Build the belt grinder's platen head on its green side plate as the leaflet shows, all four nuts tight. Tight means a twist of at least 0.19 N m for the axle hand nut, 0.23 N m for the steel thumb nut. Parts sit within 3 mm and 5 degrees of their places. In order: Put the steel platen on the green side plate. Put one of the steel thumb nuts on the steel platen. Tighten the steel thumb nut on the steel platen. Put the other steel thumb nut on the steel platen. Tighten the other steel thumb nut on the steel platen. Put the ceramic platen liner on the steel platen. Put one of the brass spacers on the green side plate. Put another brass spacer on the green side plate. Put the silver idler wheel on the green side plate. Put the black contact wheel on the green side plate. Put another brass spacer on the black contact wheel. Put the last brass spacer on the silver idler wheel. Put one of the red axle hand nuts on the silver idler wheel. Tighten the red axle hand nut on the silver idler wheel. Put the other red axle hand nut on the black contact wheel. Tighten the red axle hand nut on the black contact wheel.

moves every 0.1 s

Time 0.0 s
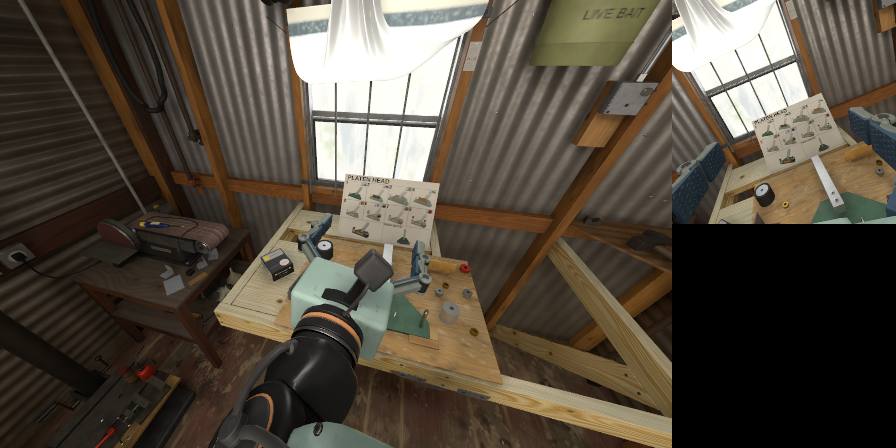C535 R516553326536507593593511464138e557502223

hold
B500502500
B500506501
B500513502
B500519502
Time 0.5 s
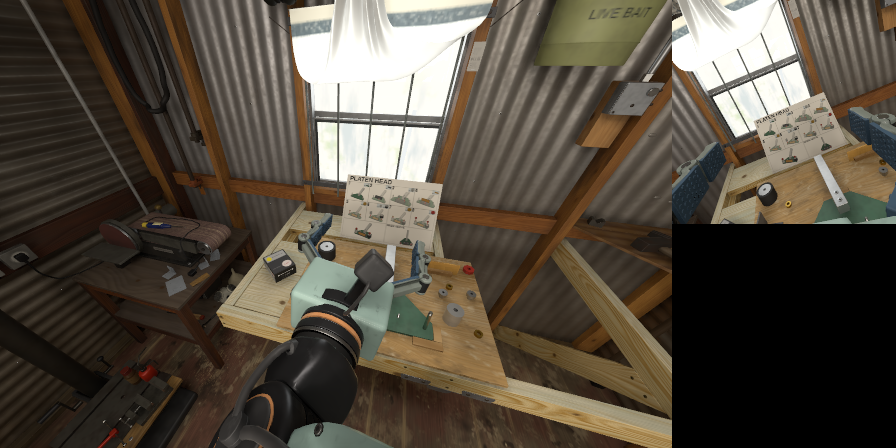C535 R516553326535507593593511464138e558502222

B501524502
B501529503
B500532504
B500534504
B500534504
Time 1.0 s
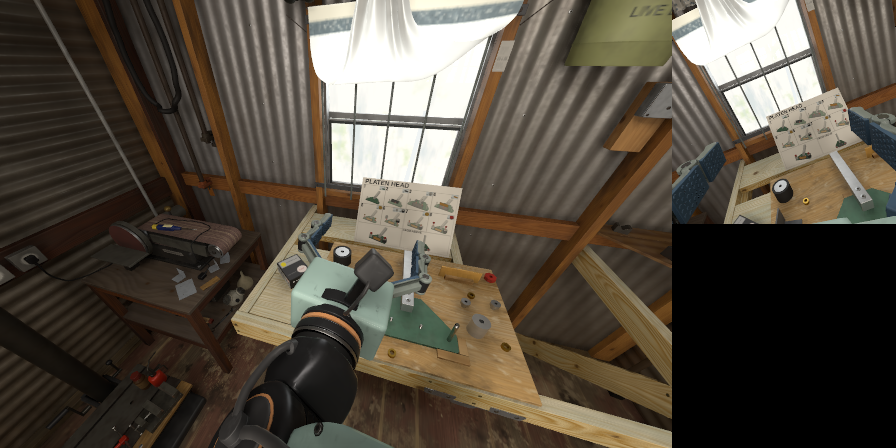C535 R516553326536507593593511464138e559502222

B501533504
B501532503
B500529503
B500525503
B500520502
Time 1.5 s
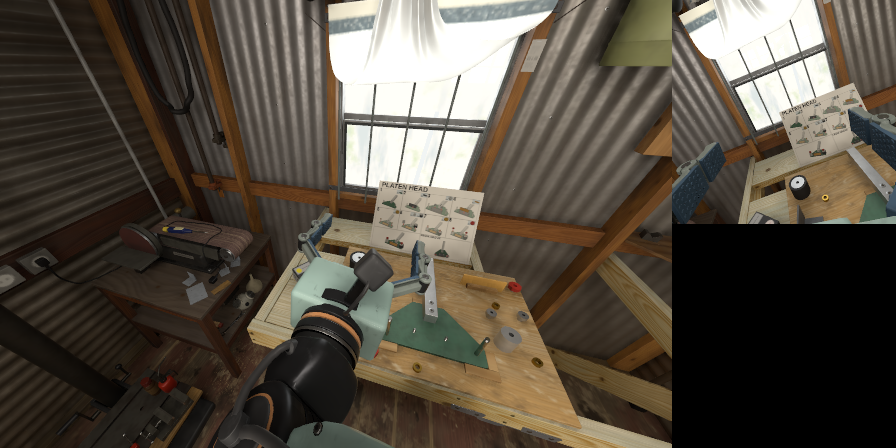C535 R516553326536507593593511464138e558501222

B500515501
B500509501
hold
hold
hold
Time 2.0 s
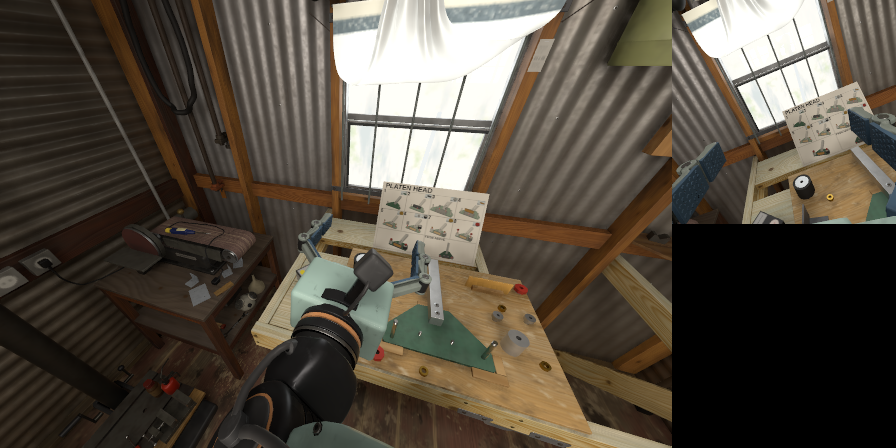C535 R516553326536507593593511464138e557502223

hold
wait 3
R501501501
R502504502499501501500
R504508503497502503500
R506511504496503504500e495500498
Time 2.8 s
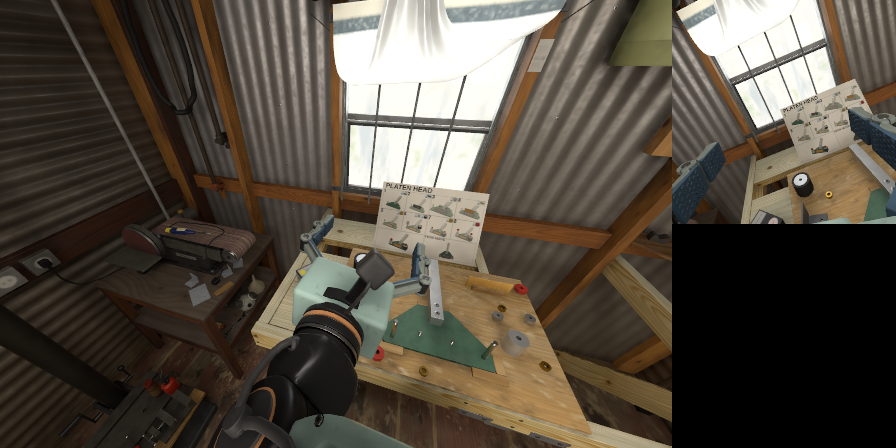C535 R517554326537509592592512462138e557501223

R508513505495504505500e493499497
R509516506494505506500e492499498
R511520507494506507500e492499499
R513523508493506509500e491500500
R513525508492507511500e490499500
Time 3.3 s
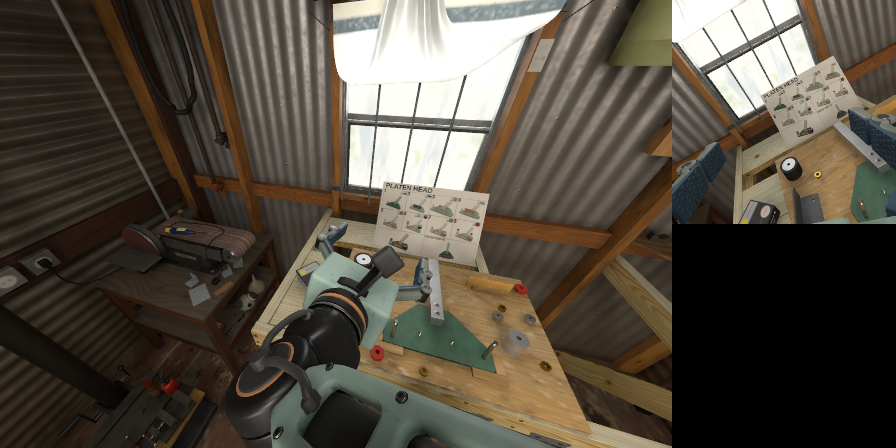C535 R523564330544524587585519451138e552501222

R514527507492508512500e489499501
R514529507492509514500e488499502
R514528508493510516500e488499503
R513529508493511517500e488499505
R512530508494512518500e489500506
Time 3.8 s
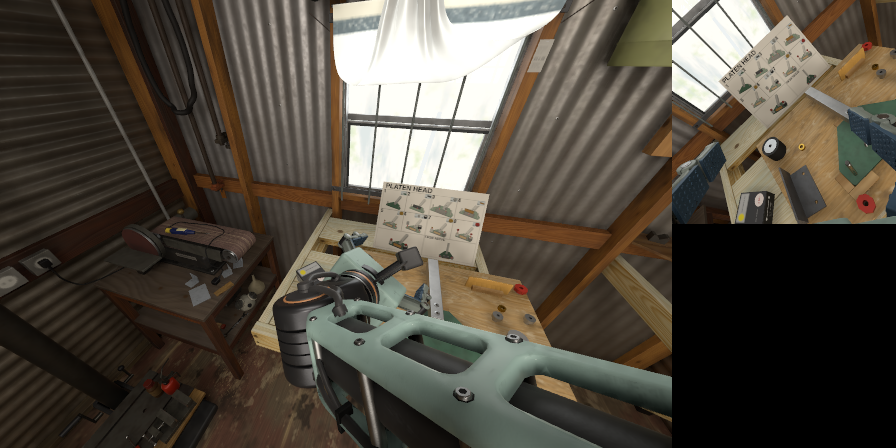C535 R531580334549549572567532433138e545500225

R511527508495512520500e490500506
R511527510496513522500e491499507
R509524512498513521500e491499510
R507524515497512518500e492499517
R503526519494506509500e494499533
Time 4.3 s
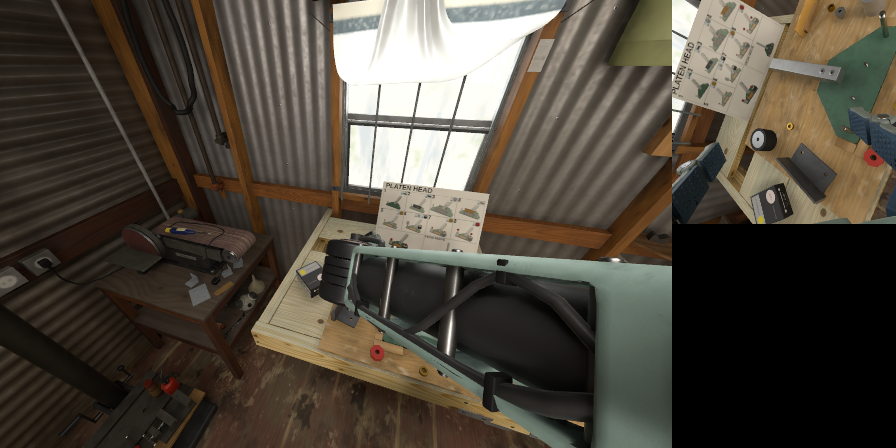C535 R537595340543570557532547418138e540500232

R497528520491496496500
R491527519489488487500
R486524518489484484500e503507552
R483521517491483484500e506510551
R481520518493483486500e508512549
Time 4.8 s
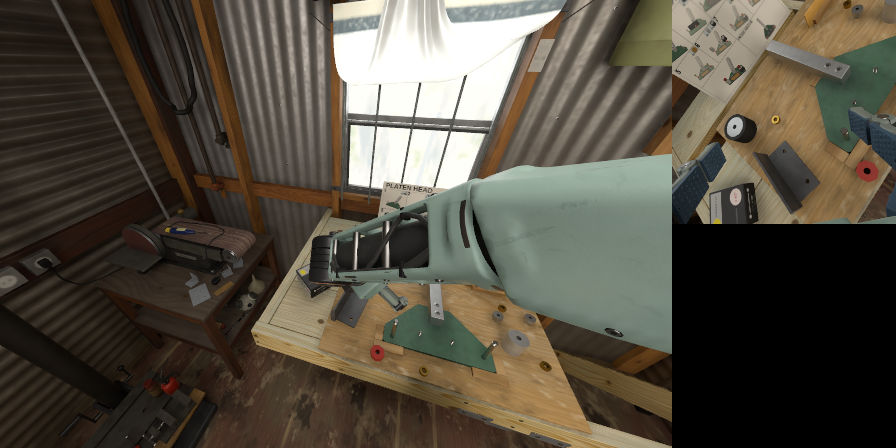C535 R532609350546572551555522420138e541502259

R480518518494484489500e508514545
R479515517495486491500e509516541
R479513516497487493500e509518537
R479512516498488494500e510519535
R480510515498489495500e509519531
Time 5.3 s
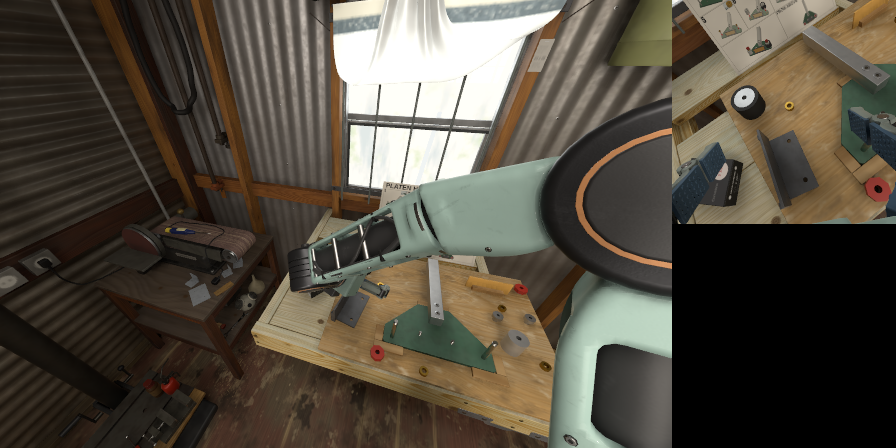C535 R520617360544570557577504436138e546512282

R481509514499490497500e510519528
R484507513500492498500e510518524
R486505511500494499500e508516521
R487503510500495499500e508515518
R490502509501495499500e507513514
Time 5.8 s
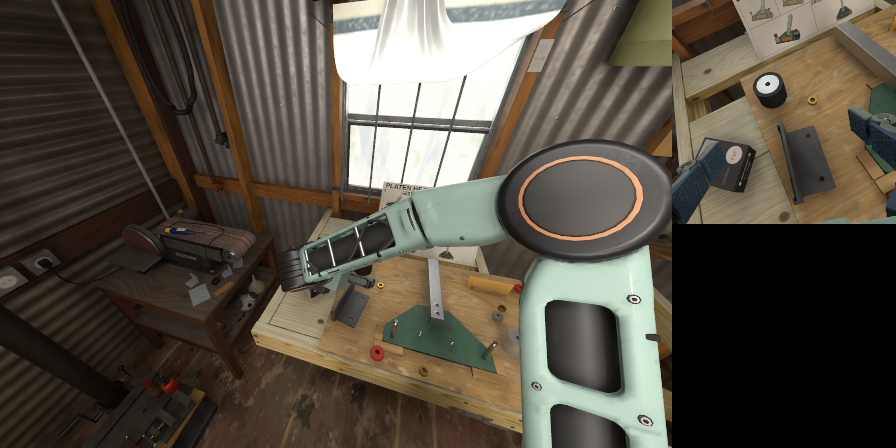C535 R511621366538569561585500448138e551522295

R492502506e506511511
R495501504501498500500e504508508
R496501503e503505505
R499500502500499500500
hold
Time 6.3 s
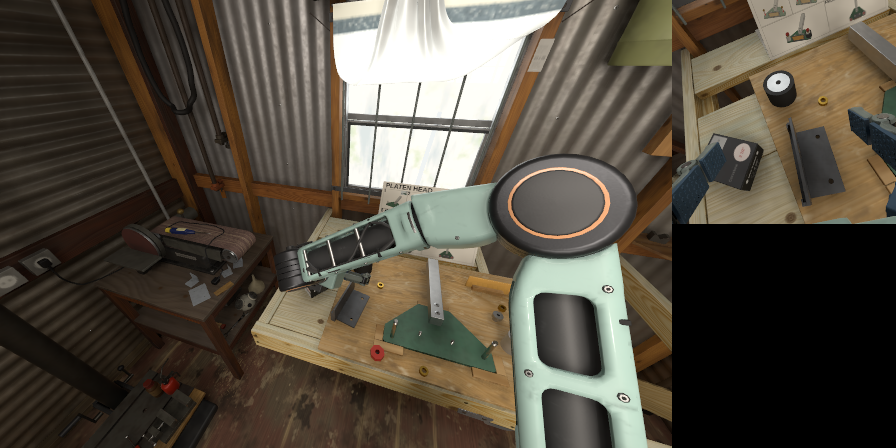C535 R508621369536568564587500451138e553525299

R500500500
hold
hold
R500510500500500500460
R501520500501500500460
R500530501501500500460
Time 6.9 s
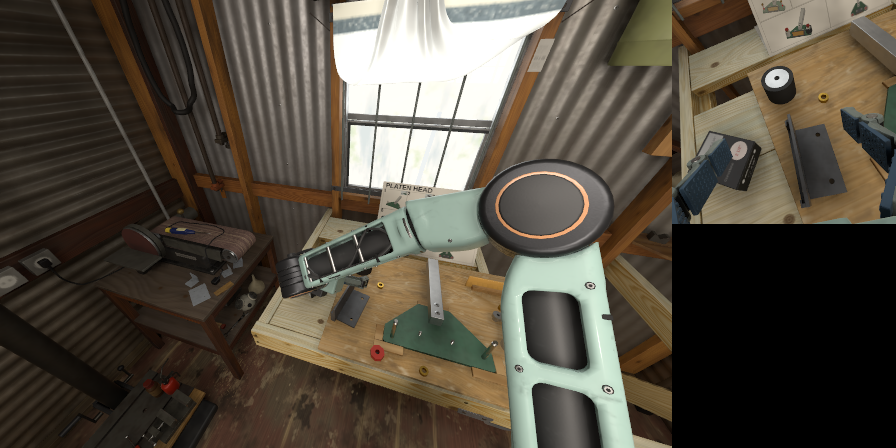C535 R508627369536568564587500451120e552527301

R500535500500500500460e495520519
R500531500500500500460e497519517
R500521500500500501460
R500510499500500501471
hold
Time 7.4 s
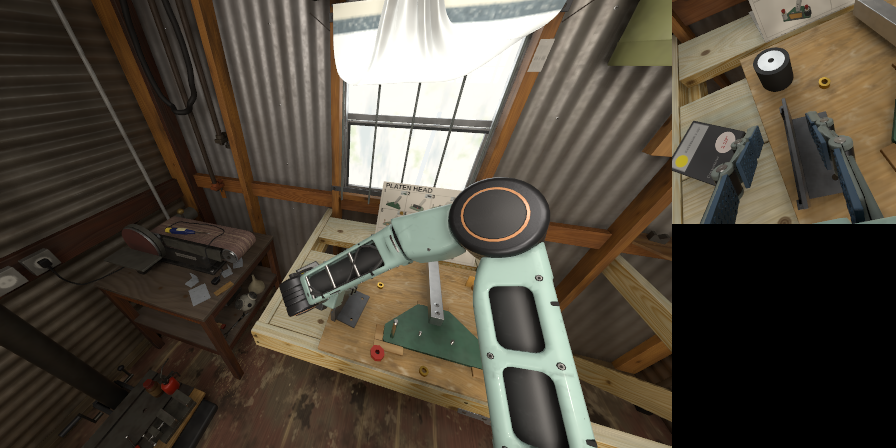C535 R508639369535568564587501451055e550535308

R500500500
hold
R500501500500500500474
R501509500
R502518501499501499500
R502522501
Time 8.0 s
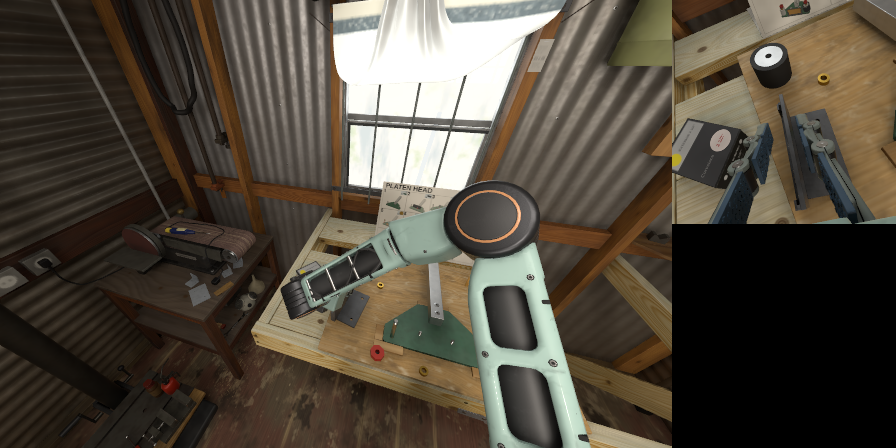C535 R509643369536568564587500451029e549538310

R501522500
R501520500e499515510
R500517501
R501511501
hold
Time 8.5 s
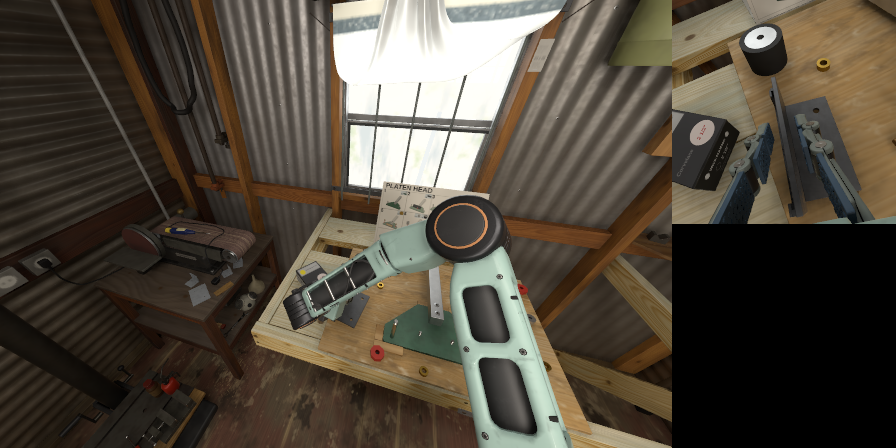C535 R509653369537568563587499450029e548545314

hold
R500499499500500500470
hold
R499500500
hold
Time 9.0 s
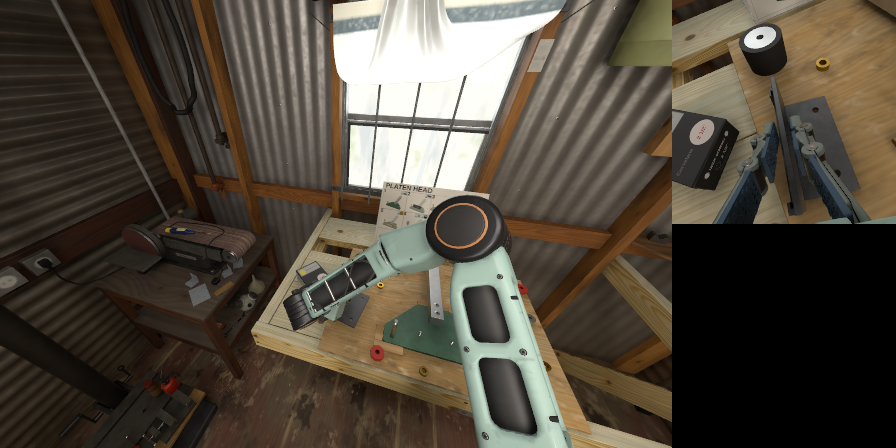C535 R509652369537568563587500450011e548544314

hold
hold
hold
hold
R502490500499497500500
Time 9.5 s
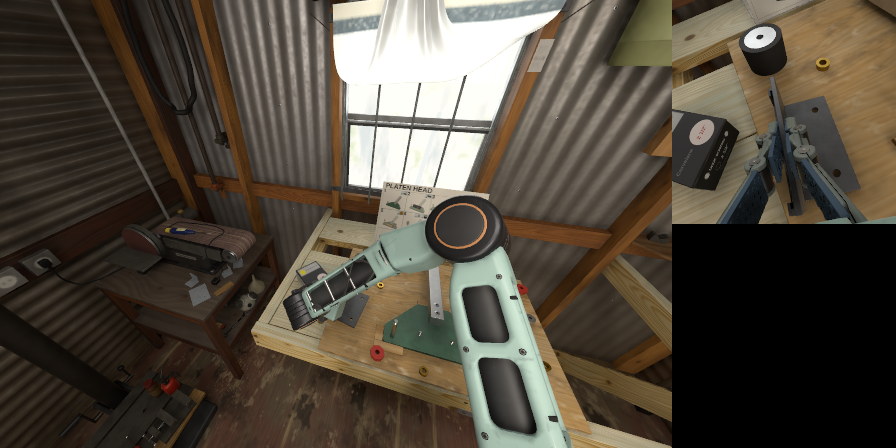C535 R509653369537568563587499450005e548545314

R505481500499494500500
R511477501499489500500
R515480499497485499500e531476478
R518484499497482498500
R518486499497482498500
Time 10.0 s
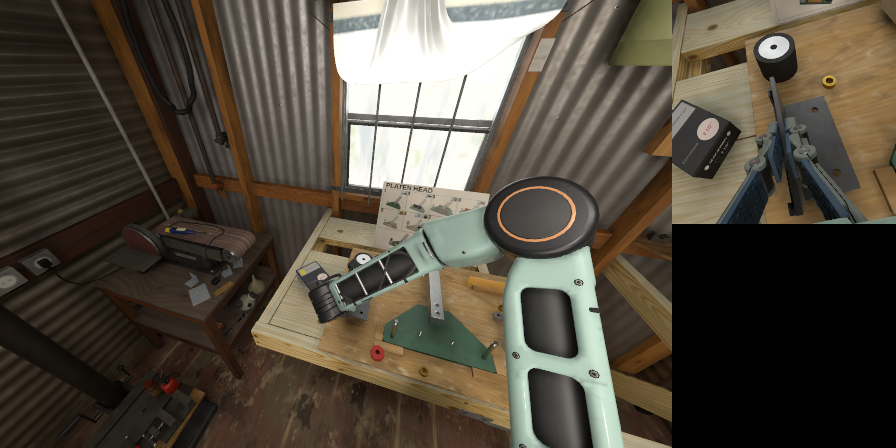C535 R515644369520572566596499472005e562533304

R517488498497482498500
R516488498497482497500
R517488498496482498500
R517488499496482498500
R518488498497482498500
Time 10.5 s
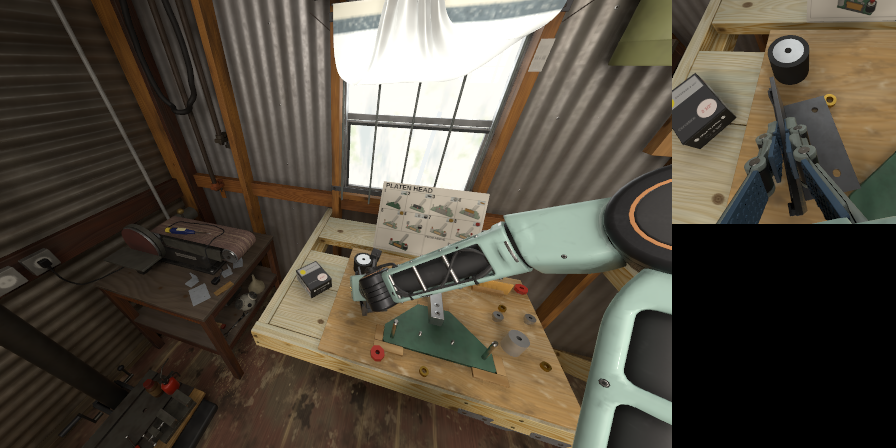C535 R524639368497577564600497508005e576522287

R517488497497482498500
R518487496497482498500
R519487495498482498500
R520486493499482499500
R519484492500482499500e467482484
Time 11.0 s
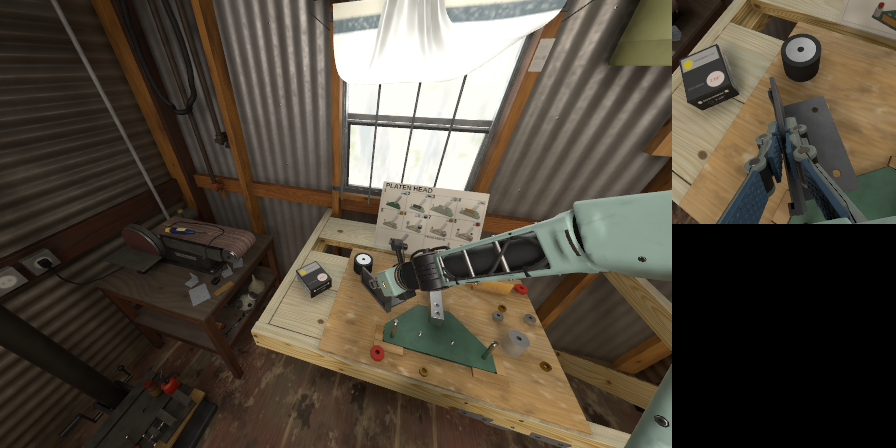C535 R534634366475580554590499543005e570511272

R520482490500482499500e478489487
R523485485499483499500e492494489
R525485482500483500500e503497489
R528484478500482501500e509499489
R530483472501482502500e510500487
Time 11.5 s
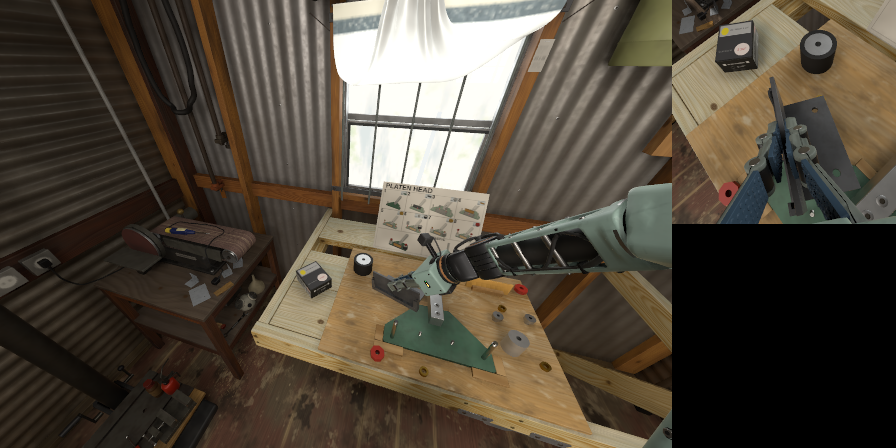C535 R547627357457580541570501572005e568508266

R532482467503483503500
R533481462504484505500
R533482460503484505500
R533485459503484505500
R531491461504485506500
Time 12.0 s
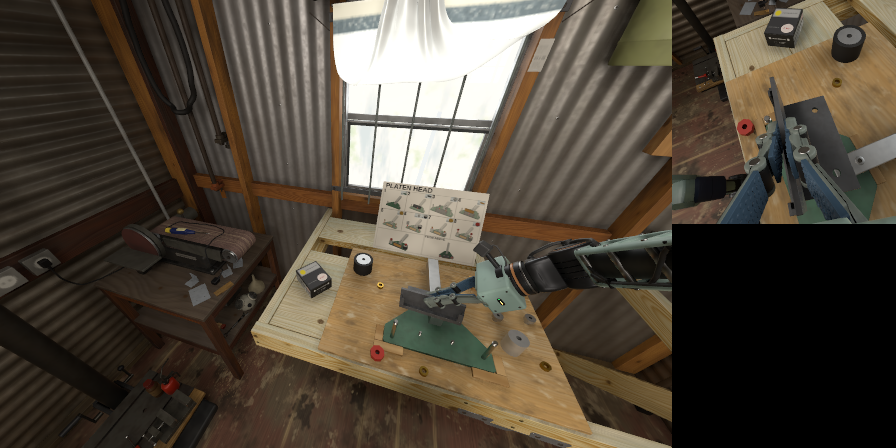C535 R565617337439574528544502590005e574508258

R527510466504488505500
R521531475502491504500
R511545487501495503500
R504548497
R499539499
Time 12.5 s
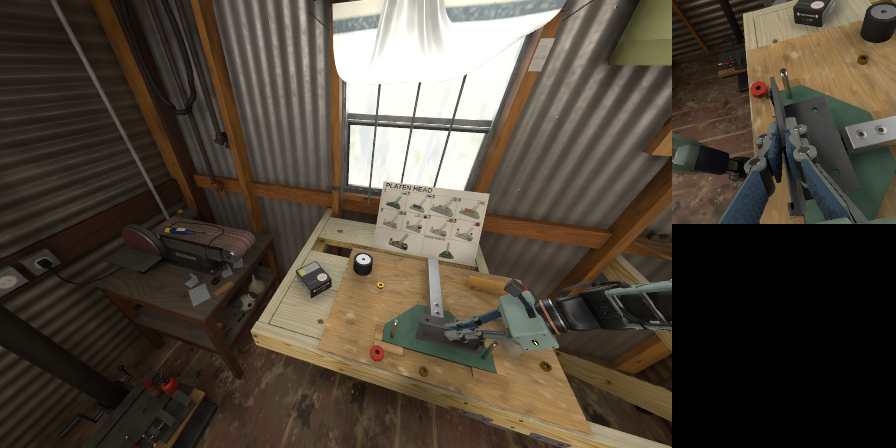C535 R574635325430568522530500595005e592518262

R499525500
R501511499
R501502499
hold
hold
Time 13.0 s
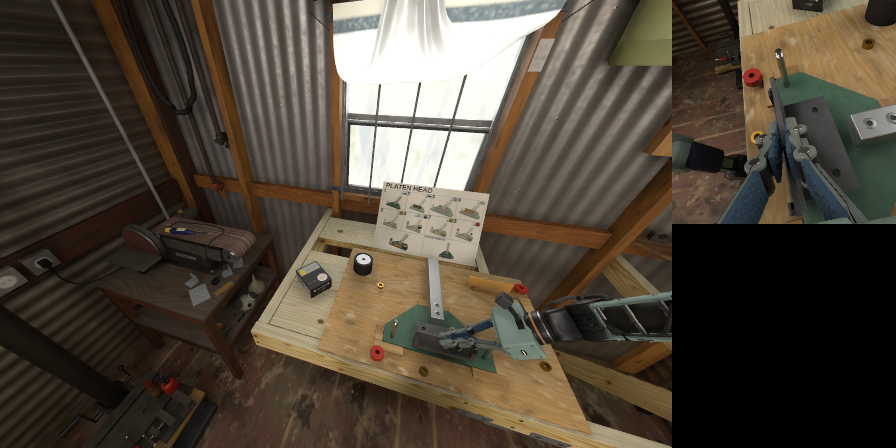C535 R574642325431569522530500595005e596522265

hold
hold
R499502499
R497506498502501501500
R497508498
R500507499
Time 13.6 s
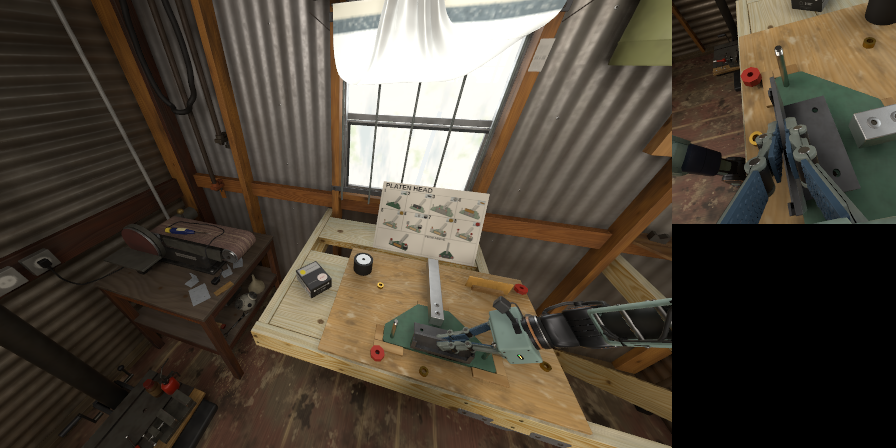C535 R573645325430568524531499595005e598524265

R501506500
R501506500
R501506500
R501505500
hold
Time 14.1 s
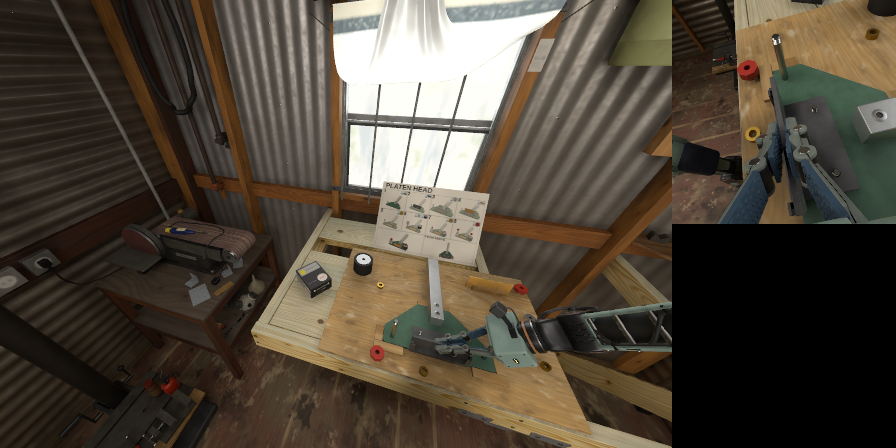C535 R573649325430567523531500595005e601527267

hold
R500503500500500499524
hold
R499502499500500500500
hold
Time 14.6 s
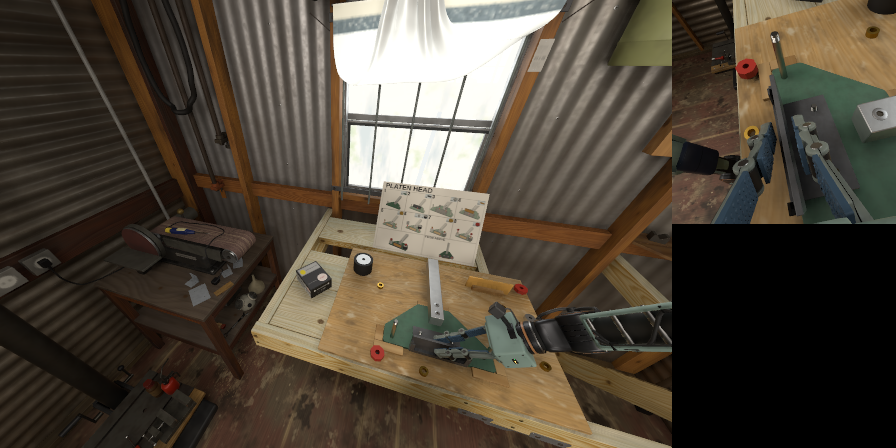C535 R573650325430568523531500595029e601527267

hold
hold
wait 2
R500489500
R500476500
R499464499
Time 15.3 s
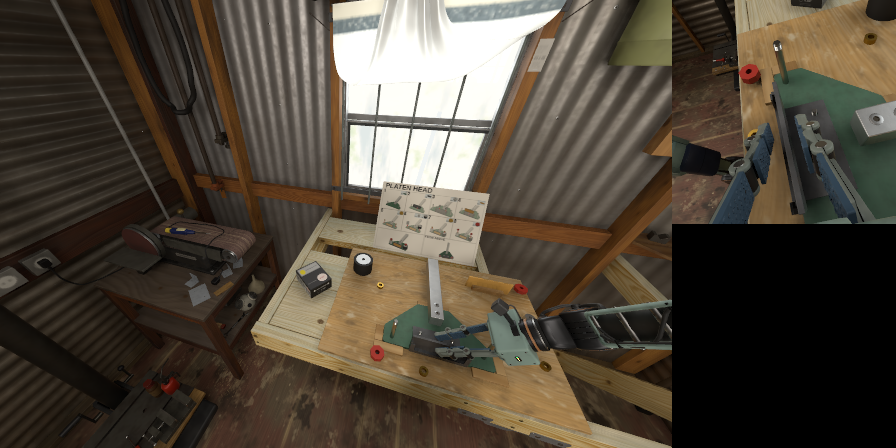C535 R573645325430568524532499595030e598523265

R499459499
R499464500
R499475500
R500488500
hold
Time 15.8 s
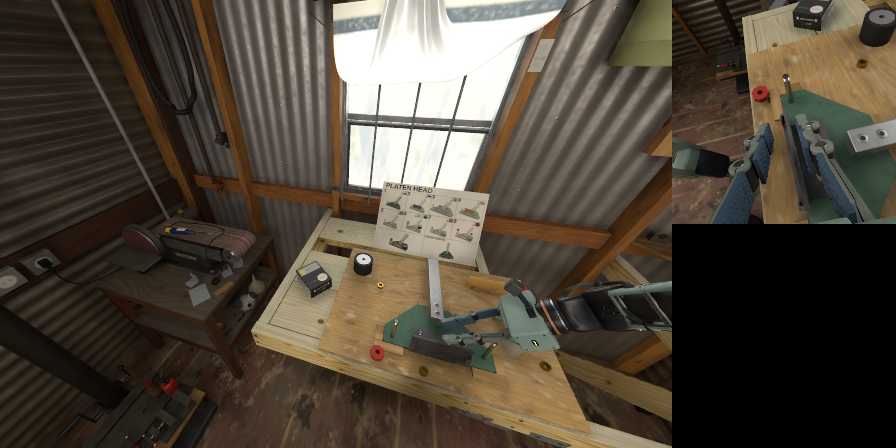C535 R573630325431568524532499595030e588515260

R500500501
hold
hold
R501500502500501500500e503501497
R503502509501504499500e504502497
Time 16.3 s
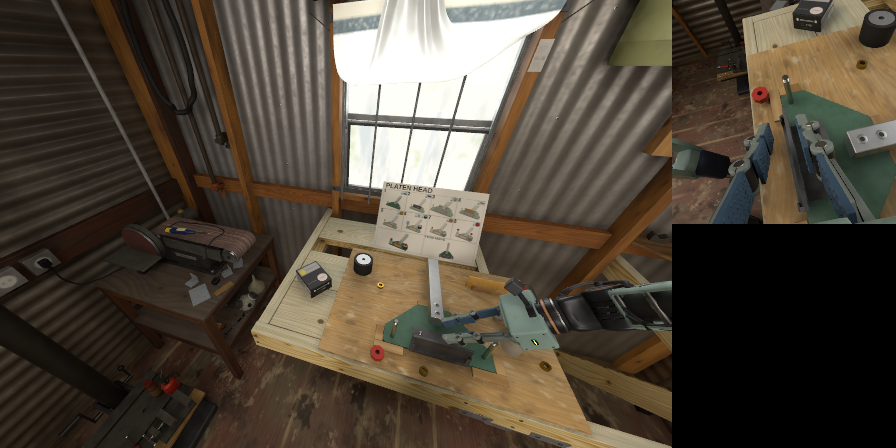C535 R573630326431568524532500595030e589515260

R506504518502507498500e504502500
R509505528502511498500e505503501
R514506536503515497500e506504501
R520507542504520496500e507505500
R525506547503524496500e508505500
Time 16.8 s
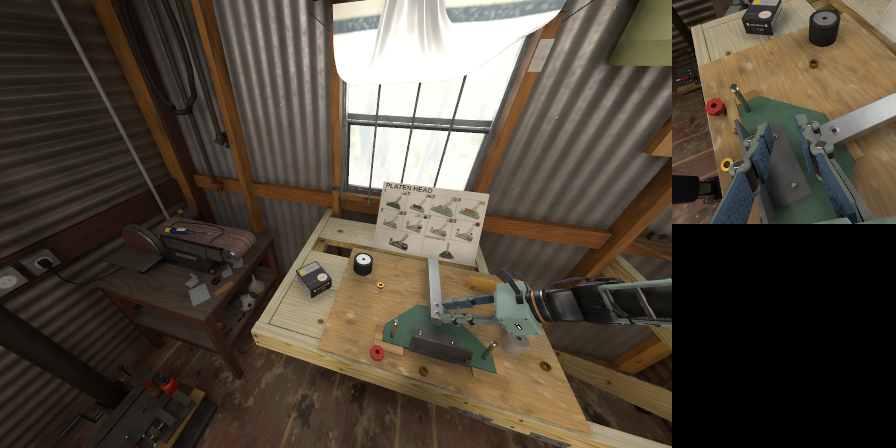C535 R579633342442570542553494584030e592517260

R530505548503527497500e510506500
R537504549502531498500e511507499
R542504543501534499500e511508498
R546503537500536500500e512509497
R548504527499537501500e513509497
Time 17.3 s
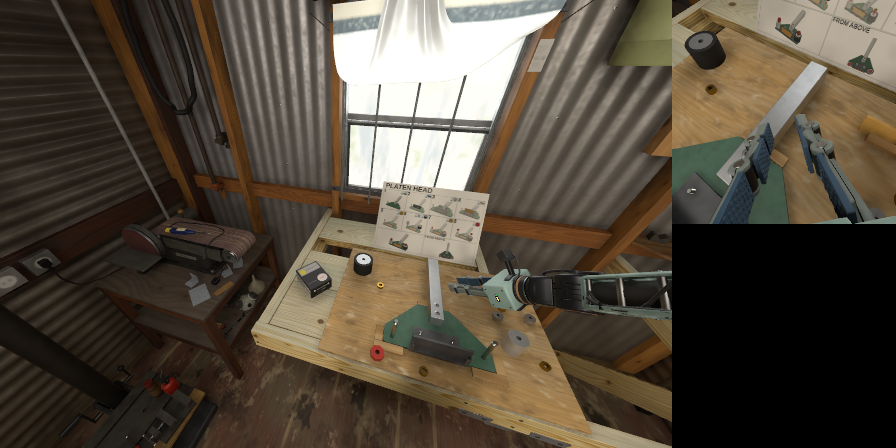C535 R599636366476571566590491542030e598522261

R549506518497537503500e514510496
R546509507495537504500e515511496
R542509497494537505500e515511495
R536510488493535506500e515511494
R527512481492531507500e514512494
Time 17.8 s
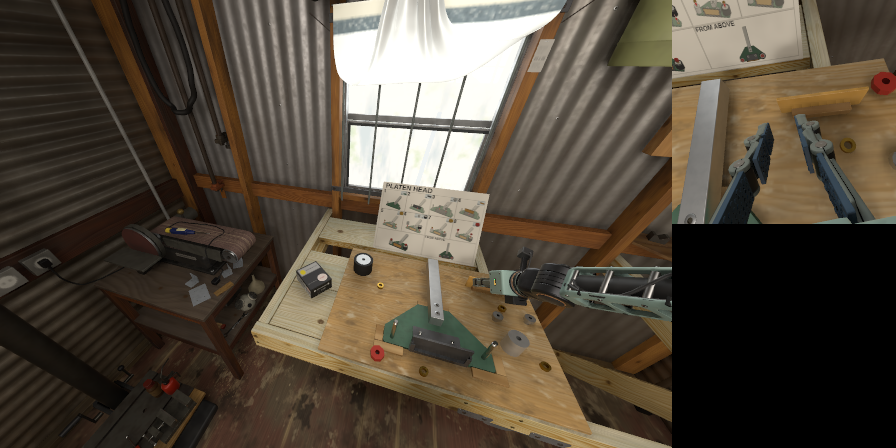C535 R622641368515578561597500476030e605527260

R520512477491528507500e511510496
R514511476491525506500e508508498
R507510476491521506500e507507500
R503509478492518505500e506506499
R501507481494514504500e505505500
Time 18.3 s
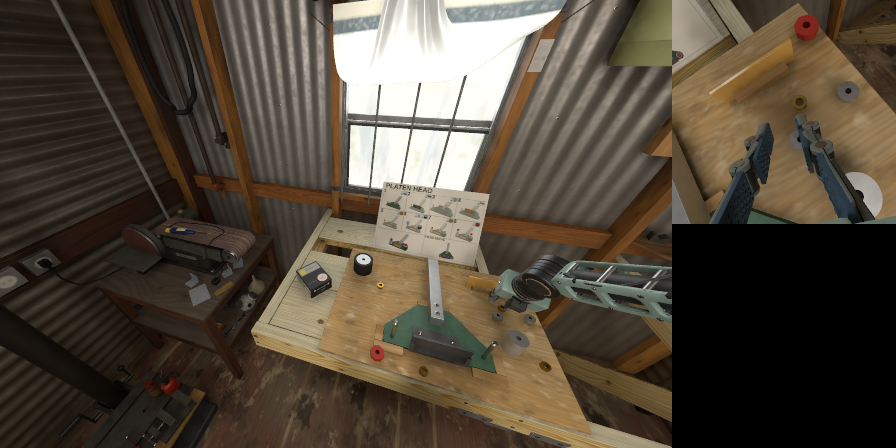C535 R629647355527588538577503437030e609532258

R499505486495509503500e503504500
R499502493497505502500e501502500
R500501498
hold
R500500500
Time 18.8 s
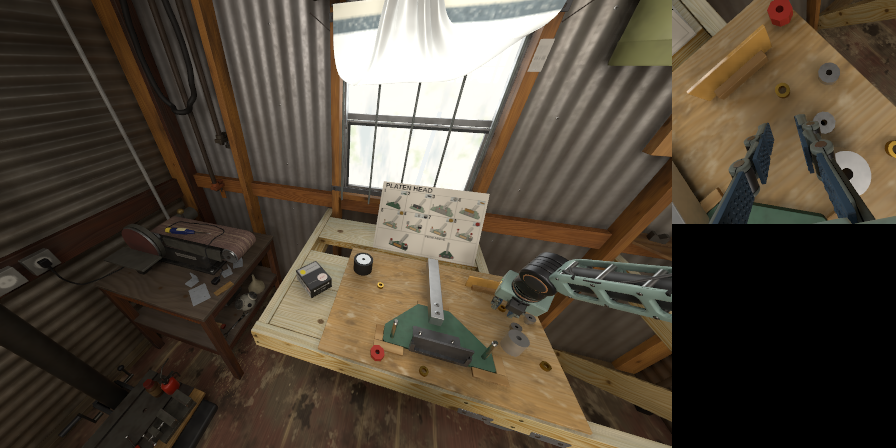C535 R628648351528591531571502430030e610532258

hold
R500499500499500500530
R503493496498498500500
R508488491498496501500
R515492483496493503500
R520500478494491504500
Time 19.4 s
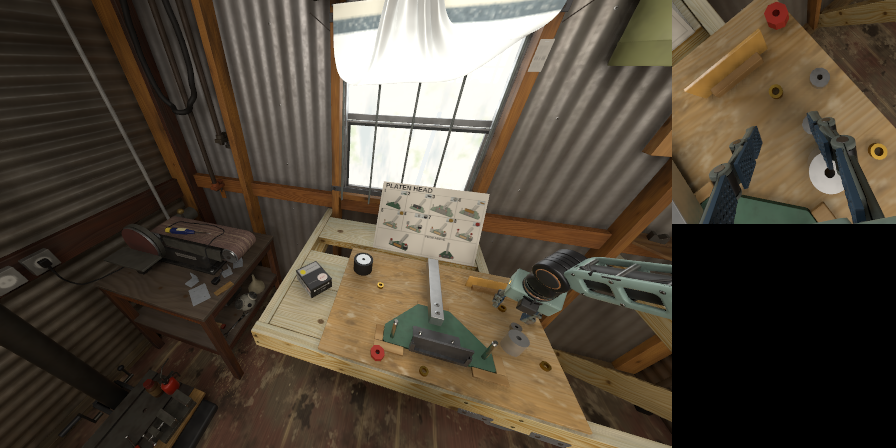C535 R632644347524593529575501434060e612532253

R518508481495492503500
R511512488497495502500
R504509495
hold
hold
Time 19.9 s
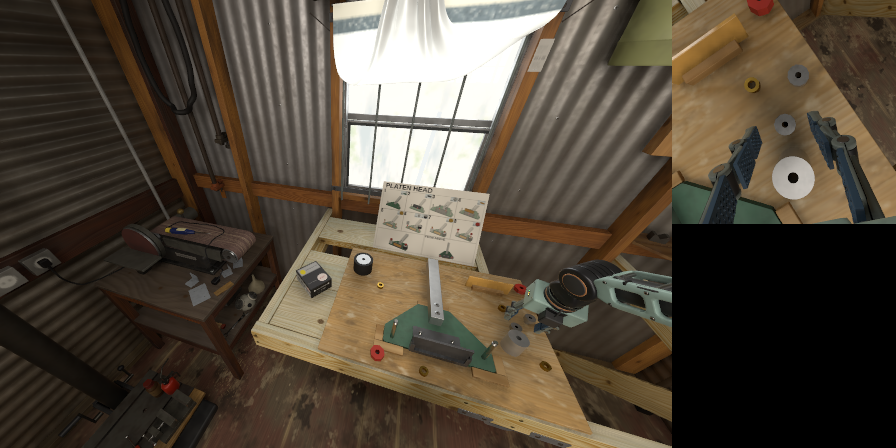C535 R637648341518595526580501440060e616536248

R500500500
R500501500500500500483
R500506501500501500500
R501512502500502500500
R501517502500502500500e506509507
R501517502500502500500
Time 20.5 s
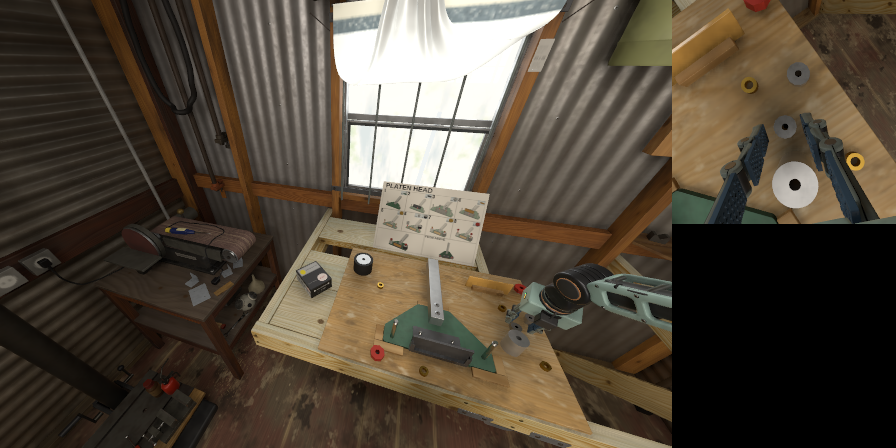C535 R637653342519595525579501439043e617539250

R501515501
R500512501
R500507500
hold
hold
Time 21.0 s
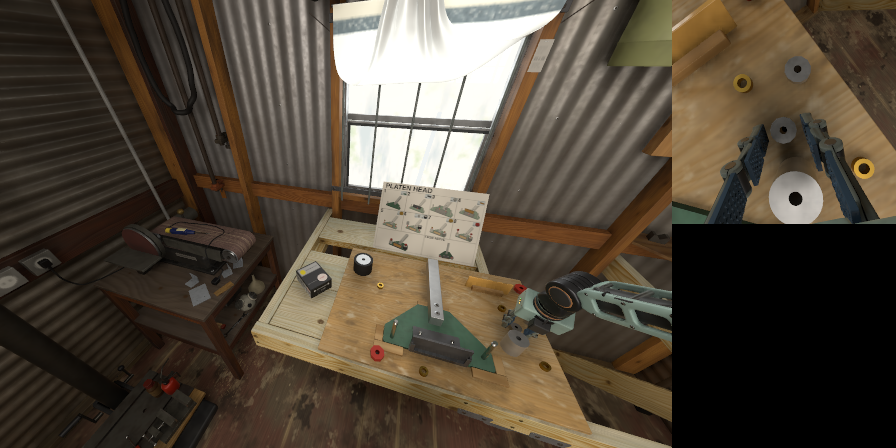C535 R637658342519595525578501438043e619541252

R500500500500500500475
hold
hold
hold
hold
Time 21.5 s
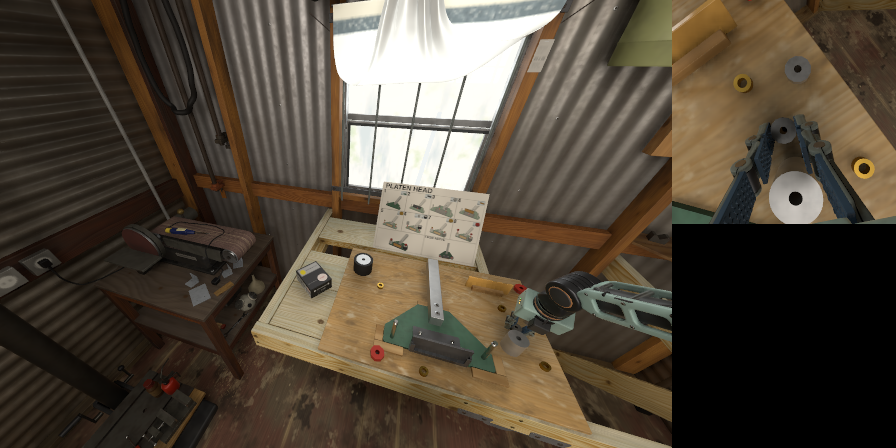C535 R637658342519595525578501438027e619541252

hold
hold
hold
R499488500
R496475501500499500500
R484467505500497500500
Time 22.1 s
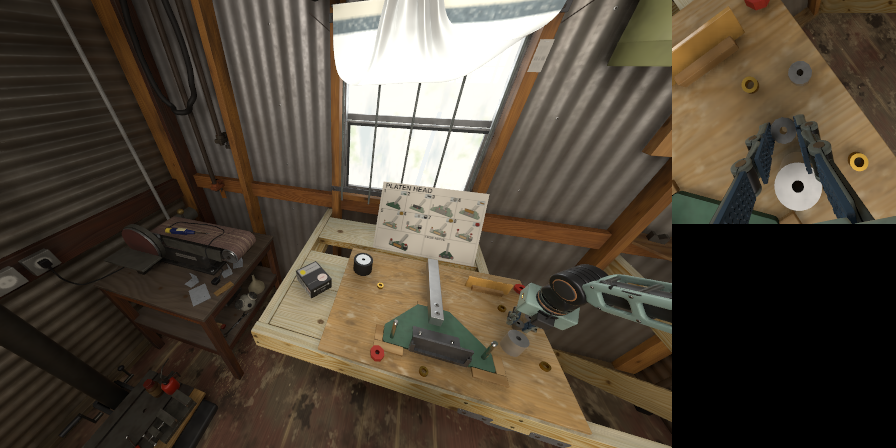C535 R636651343519595526579501439027e617539251

R470466511500494500500e488484497
R458473512500492500500e487485501
R452484508500492500500e487486504
R450494497500492500500
R449499485499493501500
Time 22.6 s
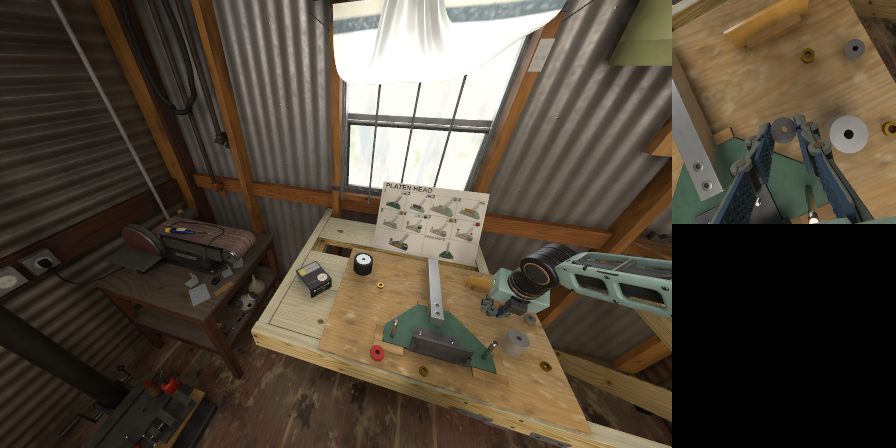C535 R611641345516595528587500450027e609529251

R450502478500494501500
R452505476500495501500
R452508475499495501500e483485498
R456510477499495501500e486489501
R472516484e493496507
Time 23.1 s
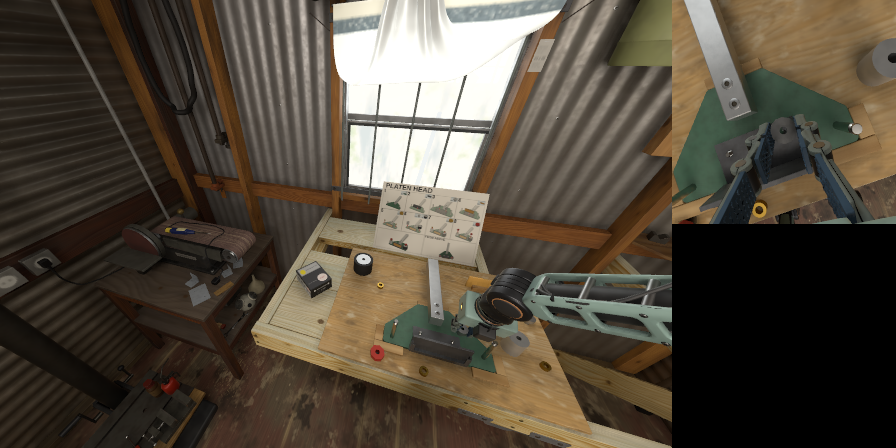C535 R587644333513595530591501459027e599519250

R488519493
R497514498499499501500
hold
hold
hold
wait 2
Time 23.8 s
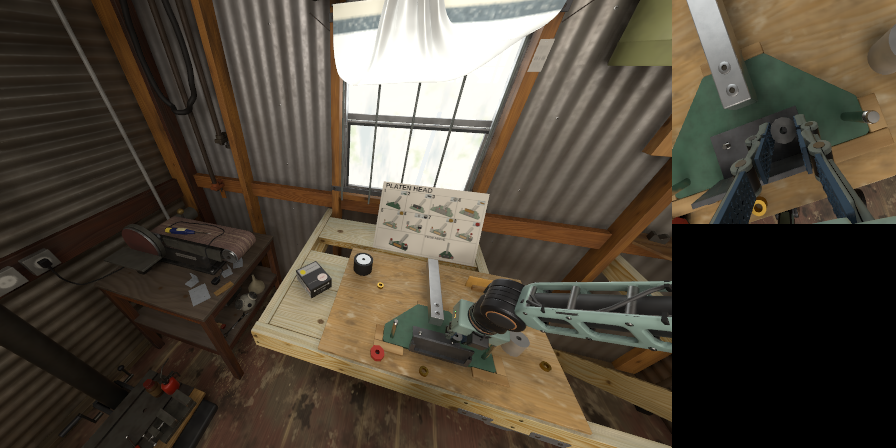C535 R585649332512595529591501460027e599520253

R501504502
R502508503501500499500
R502509502
R501507500
R501504500
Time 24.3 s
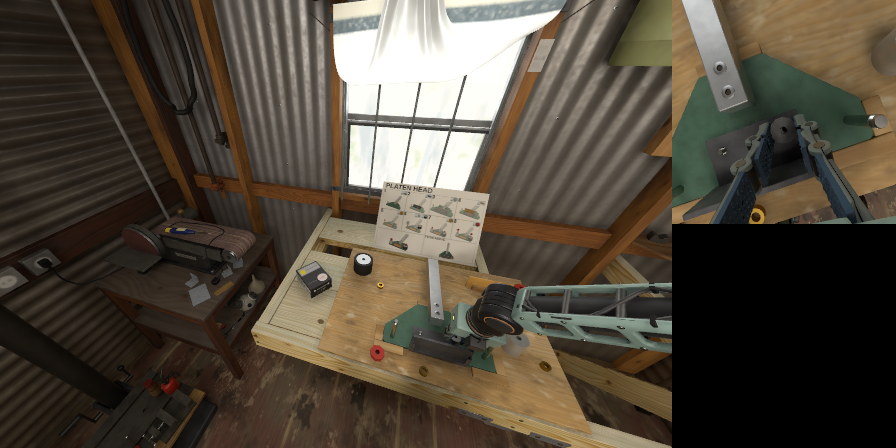C535 R585652333512595530592501460027e600522256

hold
hold
R501503500500500500516
hold
hold
